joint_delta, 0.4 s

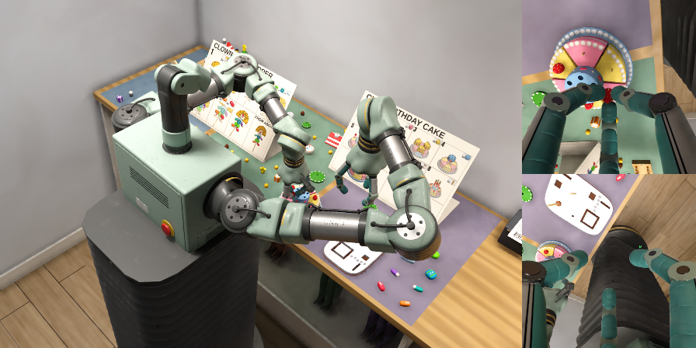R joints 130 67 -98 124 -109 133 8, 331 -326 1112, 0 0 -100, -100 -5 0, 53, tips 0 -35 147, 30 17 147, -30 18 146. L joints 96 -1 -103 107 -124 96 -85, 388 -78 885, 14 3 -99, -96 -24 -15, 9, tips 0 11 146, 12 -7 146, -11 -6 146. Torso joints 331. Base. Camera -523 -760 2018, 54 49 -68, 70 -71 4

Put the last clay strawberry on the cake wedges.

R500500500500501500501499t500500500i500500500m500500500 L500500500501500500500491t500496498i492503496m509503495 B500500500
